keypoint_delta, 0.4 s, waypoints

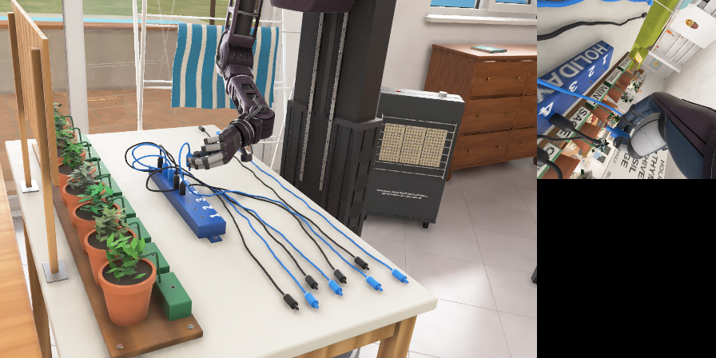R -123 414 1011, -94 22 -26, 26 -1 -96, 8, tips 13 28 104, 20 48 105, 7 49 105, -9 36 47, -18 35 43. Base. Camera 536, 4 40 92, 100 -9 0

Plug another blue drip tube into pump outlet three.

R503528483501498497496498513t502520492i498491497m498489494r500500500l501499501 B500500500
